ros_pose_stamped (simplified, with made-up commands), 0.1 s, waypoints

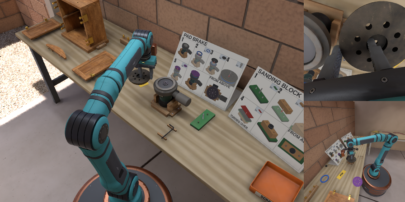R 481 140 188, 0 -1 -100, -38 93 -1, 45. Base. Camera -327 -559 1084, 54 45 -71, 60 -80 -5
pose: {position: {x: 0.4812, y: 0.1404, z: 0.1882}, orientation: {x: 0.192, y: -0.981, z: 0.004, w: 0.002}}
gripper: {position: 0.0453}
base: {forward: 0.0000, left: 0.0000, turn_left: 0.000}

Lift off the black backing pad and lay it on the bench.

pose: {position: {x: 0.4676, y: 0.1826, z: 0.1044}, orientation: {x: 0.188, y: -0.982, z: -0.001, w: 0.001}}
gripper: {position: 0.0355}
base: {forward: 0.0001, left: 0.0001, turn_left: 0.000}
